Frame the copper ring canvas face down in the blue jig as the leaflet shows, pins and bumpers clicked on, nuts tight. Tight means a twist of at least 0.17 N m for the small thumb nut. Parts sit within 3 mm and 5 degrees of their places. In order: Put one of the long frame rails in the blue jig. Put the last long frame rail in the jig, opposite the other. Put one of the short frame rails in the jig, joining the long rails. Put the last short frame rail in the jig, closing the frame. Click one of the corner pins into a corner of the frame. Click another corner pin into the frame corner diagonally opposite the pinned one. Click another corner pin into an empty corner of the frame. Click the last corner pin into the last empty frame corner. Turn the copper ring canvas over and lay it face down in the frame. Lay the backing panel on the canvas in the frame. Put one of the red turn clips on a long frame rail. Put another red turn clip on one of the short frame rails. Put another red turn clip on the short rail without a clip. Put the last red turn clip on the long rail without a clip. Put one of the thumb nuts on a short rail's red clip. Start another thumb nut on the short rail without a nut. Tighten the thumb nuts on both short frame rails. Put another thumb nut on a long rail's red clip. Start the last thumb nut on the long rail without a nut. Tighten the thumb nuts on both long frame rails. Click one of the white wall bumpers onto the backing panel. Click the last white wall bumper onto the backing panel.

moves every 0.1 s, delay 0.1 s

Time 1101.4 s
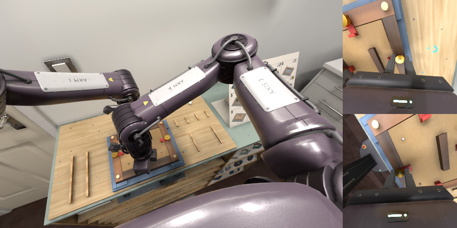C551 R476644298500600500498500600024e536547328 L460644341500600500498500600022e425535285

R500500499500523500500e498492499
R500499499500517500500
hold
hold
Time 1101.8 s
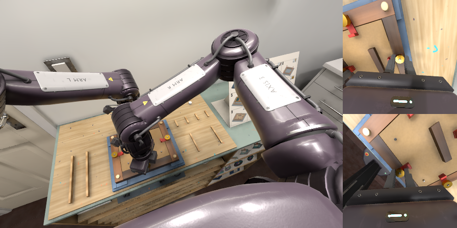C551 R476644299501600500520500598023e536545328 L460644341500600500498500600022e425535285

R500499499500513500500e500500500
R500499499500523500500
R501499499500518500500
hold
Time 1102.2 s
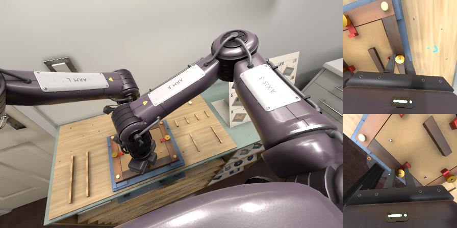C551 R476644298501600500536500593024e536546328 L460644341500600500498500600022e425535285

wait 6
R501499499500501500510 L500499499500500500510
R501499499500501500504 L500499499500500500506
hold
hold
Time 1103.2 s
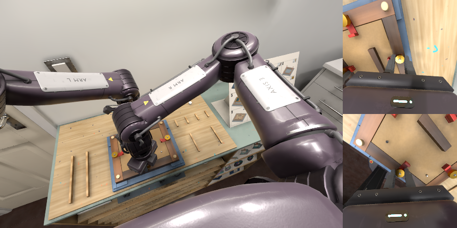C551 R476644298500600500542500591023e536546328 L460644341500600500498500600022e425535285

hold
hold
R500499498500492500500
R500499498500479500500
